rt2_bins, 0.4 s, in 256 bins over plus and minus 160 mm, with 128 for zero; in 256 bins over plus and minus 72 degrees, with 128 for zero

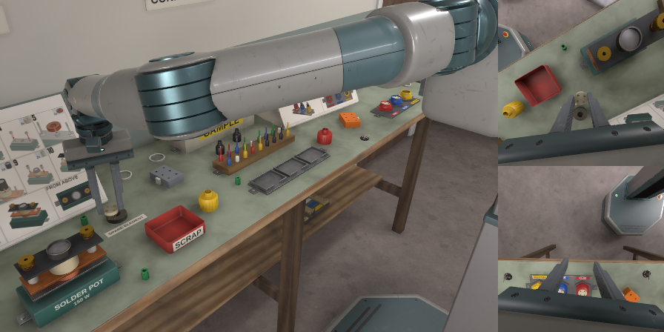R 339 -519 127, 0 0 -100, 12 99 0, 62. L 554 623 106, 0 1 -100, 34 94 1, 32. Base. Camera -180 932 651, 60 -61 -52, -71 -70 0

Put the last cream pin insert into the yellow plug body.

0 128 128 128 128 128 128 131 108 83 145 128 128 128 198 128 128 128
